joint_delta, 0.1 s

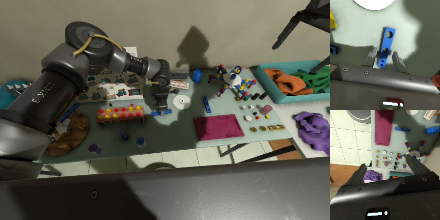R joints 160 45 -140 113 -82 43 -152, 410 -401 1242, 1 0 -100, 93 37 0, 110. L joints 94 -9 -126 81 -55 9 -82, 500 -12 847, 0 1 -100, -99 -12 0, 44. Torso joints 767. Base. Camera 119 -6 1449, 54 -4 -84, -7 -100 0

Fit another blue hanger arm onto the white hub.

R500502500503501499502500 L480500503486495486489500 T501 B500500500
